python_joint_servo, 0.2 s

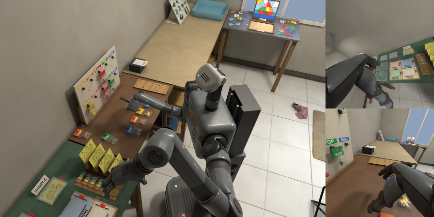R joints -2 11 16 122 139 108 -77, 433 -477 877, 35 -38 -86, -61 -78 10, 87, tips 17 -5 124, 28 99 125, 6 98 124, -17 99 122. L joints 57 97 -3 105 98 -103 31, 467 386 1355, 0 0 -100, -100 0 0, 96, tips 17 13 122, 29 -106 123, 6 -107 125, -18 -107 121. Torso joints 652. Base. Camera 414 777 2098, -11 -69 -71, -99 15 1
right.servo_j([-0.042, 0.199, 0.277, 2.124, 2.422, 1.876, -1.338])
right.gripper.move(0.087)
right.move_thumb(0.017, -0.005, 0.124)
right.move_index(0.028, 0.099, 0.125)
right.move_middle(0.006, 0.098, 0.124)
right.move_ring(-0.017, 0.099, 0.122)
left.servo_j([0.996, 1.698, -0.061, 1.838, 1.714, -1.799, 0.533])
left.gripper.move(0.096)
left.move_thumb(0.017, 0.013, 0.122)
left.move_index(0.029, -0.106, 0.123)
left.move_middle(0.006, -0.107, 0.125)
left.move_ring(-0.018, -0.107, 0.121)
torso.move(0.652)
base.move(0.000, 0.000, 0.000)

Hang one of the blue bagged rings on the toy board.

right.servo_j([-0.132, 0.207, 0.437, 2.231, 2.581, 1.939, -1.623])
right.move_index(0.028, 0.098, 0.125)
right.move_middle(0.006, 0.099, 0.124)
left.servo_j([0.995, 1.698, -0.060, 1.839, 1.714, -1.799, 0.534])
